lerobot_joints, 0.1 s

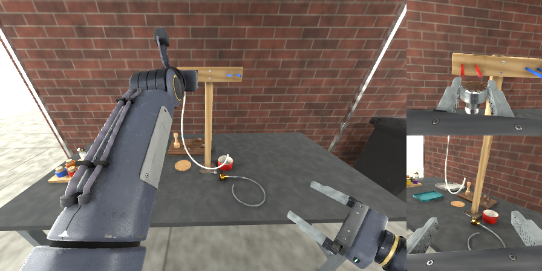R joints 27 -44 -29 128 57 74 62, 254 -313 238, 89 44 -7, 44 -86 25, 110. L joints -94 41 -94 65 32 24 172, 537 -21 521, 97 -23 4, -23 -97 0, 39. Torso joints 270. Camera 61 -14 553, 88 -13 -46, -15 -99 0
{"right_j1.pos": 27.4, "right_j2.pos": -43.7, "right_j3.pos": -28.9, "right_j4.pos": 128.3, "right_j5.pos": 57.0, "right_j6.pos": 74.1, "right_j7.pos": 62.3, "right_grip.pos": 100, "left_j1.pos": -94.4, "left_j2.pos": 41.3, "left_j3.pos": -94.1, "left_j4.pos": 65.4, "left_j5.pos": 32.0, "left_j6.pos": 23.5, "left_j7.pos": 172.2, "left_grip.pos": 35, "t1.pos": 270.2}

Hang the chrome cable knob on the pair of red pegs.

{"right_j1.pos": 27.4, "right_j2.pos": -43.7, "right_j3.pos": -29.0, "right_j4.pos": 128.3, "right_j5.pos": 57.0, "right_j6.pos": 74.0, "right_j7.pos": 62.2, "right_grip.pos": 100, "left_j1.pos": -93.8, "left_j2.pos": 41.4, "left_j3.pos": -93.8, "left_j4.pos": 64.8, "left_j5.pos": 32.1, "left_j6.pos": 23.7, "left_j7.pos": 172.3, "left_grip.pos": 25, "t1.pos": 270.2}
